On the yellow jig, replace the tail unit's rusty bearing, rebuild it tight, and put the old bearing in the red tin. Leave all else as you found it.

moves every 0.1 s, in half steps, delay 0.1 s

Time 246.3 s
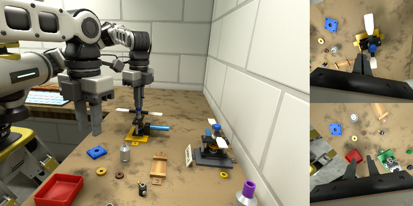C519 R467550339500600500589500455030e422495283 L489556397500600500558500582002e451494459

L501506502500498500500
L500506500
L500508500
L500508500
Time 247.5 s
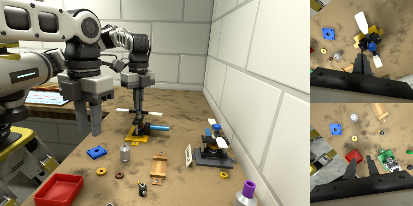C519 R467550339500600500589500455030e422495283 L488558397500600500578500562002e453497460

L499502498500540500500
L499502498500540500500
L497502500500540500500
L497502500500540500500e501502502
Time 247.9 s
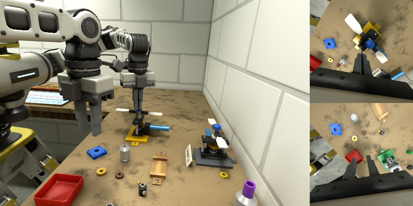C519 R467550339500600500589500455030e422495283 L488558397500600500593500537002e453498460

L497502500500540500500
L497502500500540500500
L497502500500538500500
L497502500502538499500
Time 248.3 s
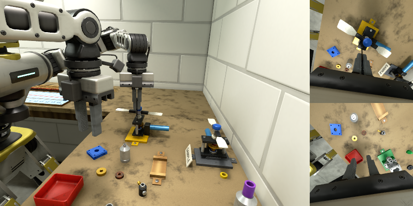C519 R467550339500600500589500455030e422495283 L487558397500600500600500509002e453499461

L498502501502540499500
L498502501500540500500e502502499
L498502501500540500500
L498502501502542499500
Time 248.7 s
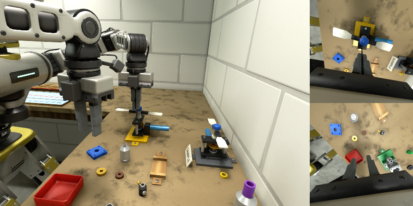C519 R467550339500600500589500455030e422495282 L486558397500600500598500481003e454500461

L498502501502542499500
L498502501500540500500
L498502501502540499500
L498502501502542499500
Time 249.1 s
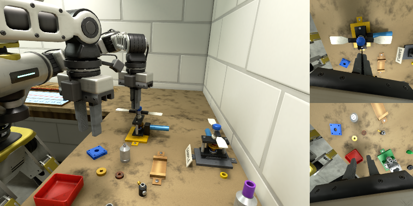C519 R467550339500600500589500455030e422495282 L486558397500600500589500454003e454502462

L500502503500542500500e500500503
L500502503500542500500
L501502502500540497500
L501502502500538497500
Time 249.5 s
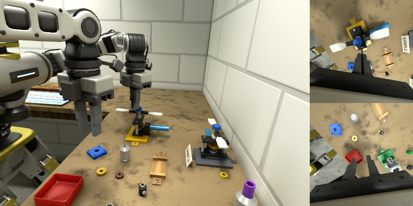C519 R467550339500600500589500455030e422495283 L485558397499600500572501430003e454503462

L501502502499526498500
hold
hold
L502500499499486498500
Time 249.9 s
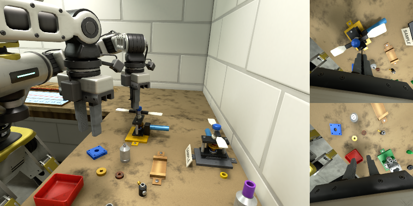C519 R467550339500600500589500455030e422495282 L485558398500600501562501421003e455503463

R500498503503506500500 L503496497499468498500
R502490512510530502500 L503494497500466500500
R506480519517556504500 L503490497500470500500e496486495
R508476525519568507500 L502488499500474497500
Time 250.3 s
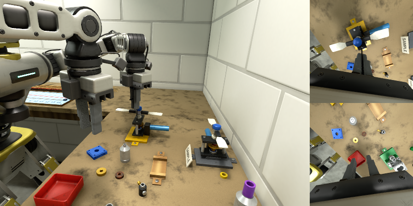C519 R467549341499600505581504441030e422495282 L486557397499600500577501436002e455503462

R506476526520572512500e491488502 L502494499502476499500
R506476526520572514500 L502496499500478500500
R506474526520572517500 L500490500498480501500
R506474526520572520500 L498470501500486500500
